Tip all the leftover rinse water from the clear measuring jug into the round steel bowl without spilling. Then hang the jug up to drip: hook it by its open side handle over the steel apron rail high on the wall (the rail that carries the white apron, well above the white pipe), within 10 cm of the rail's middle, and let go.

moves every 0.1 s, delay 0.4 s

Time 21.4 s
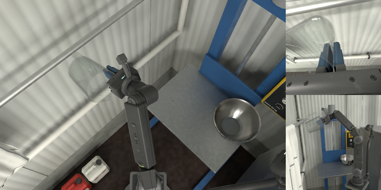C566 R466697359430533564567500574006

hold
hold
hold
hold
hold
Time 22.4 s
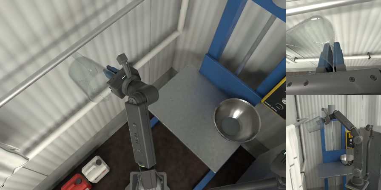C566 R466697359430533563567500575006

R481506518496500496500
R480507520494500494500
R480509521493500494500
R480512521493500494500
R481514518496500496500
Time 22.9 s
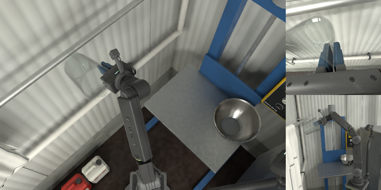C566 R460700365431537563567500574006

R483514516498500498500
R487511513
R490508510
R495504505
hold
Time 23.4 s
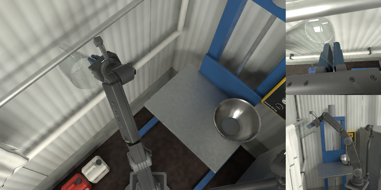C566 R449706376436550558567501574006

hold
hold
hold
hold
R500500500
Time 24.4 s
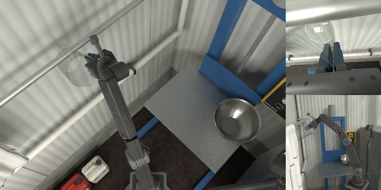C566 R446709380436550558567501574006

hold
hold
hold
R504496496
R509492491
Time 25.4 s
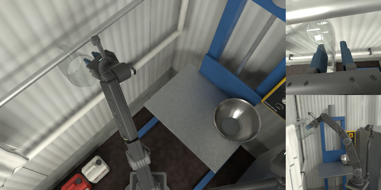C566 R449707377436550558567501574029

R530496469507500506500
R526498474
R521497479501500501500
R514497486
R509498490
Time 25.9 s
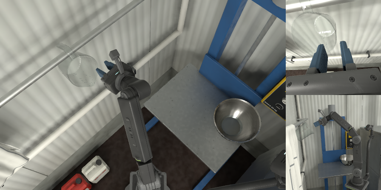C566 R463701362431536563567499574029

R505499495
hold
hold
hold
hold
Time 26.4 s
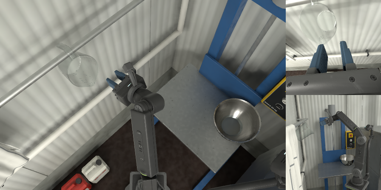C566 R471700353431533564567499574029

hold
hold
hold
hold
hold
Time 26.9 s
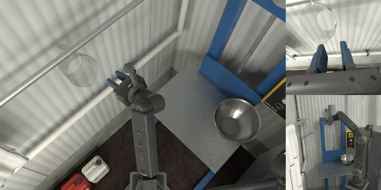C566 R471699353431534564567499574029

hold
hold
hold
hold
hold
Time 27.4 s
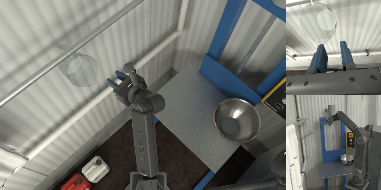C566 R471699353431534564567499574029

hold
hold
hold
hold
hold
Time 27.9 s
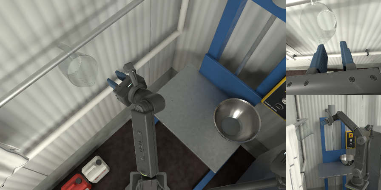C566 R471699353431534564567499574029

hold
hold
hold
hold
hold
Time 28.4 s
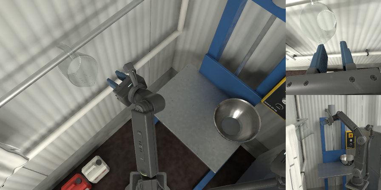C566 R471699353431534564567499574029

hold
hold
hold
hold
hold
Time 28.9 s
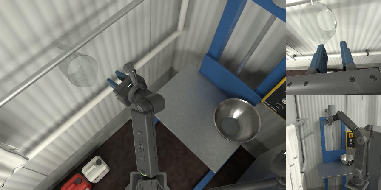C566 R471699353431534564567499574029

hold
hold
hold
hold
hold
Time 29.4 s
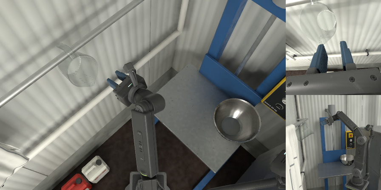C566 R471699353431534564567499574029

hold
hold
hold
hold
hold
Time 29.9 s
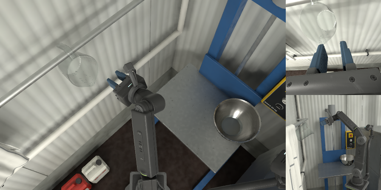C566 R471699353431534564567499574029

hold
hold
hold
hold
hold
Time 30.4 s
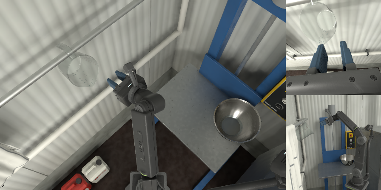C566 R471699353431534564567499574029

hold
hold
hold
hold
hold
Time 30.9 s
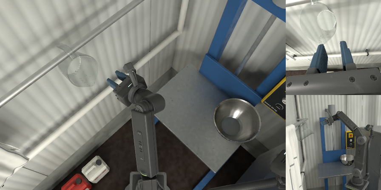C566 R471699353431534564567499574029

hold
hold
hold
hold
hold
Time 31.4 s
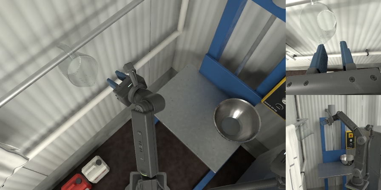C566 R471699353431534564567499574029

hold
hold
hold
hold
hold
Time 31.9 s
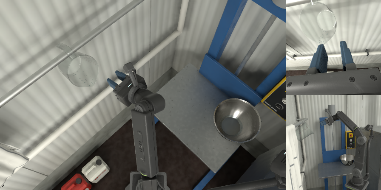C566 R471699353431534564567499574029

hold
hold
hold
hold
hold
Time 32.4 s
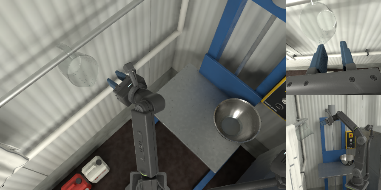C566 R471699353431534564567499574029

done
